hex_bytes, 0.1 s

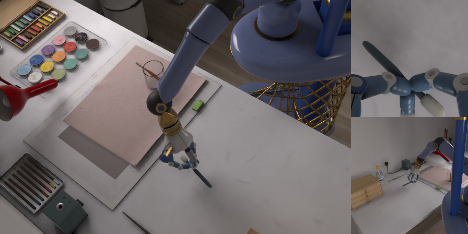R -50 1176 582, 30 87 -38, -57 49 66, 2, tips 0 -6 131, 9 3 133, -11 4 133. Camera 1223, -7 83 55, 100 8 0

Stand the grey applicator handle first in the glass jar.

7EC8077987847F37CCFFF800800800800800800800800800
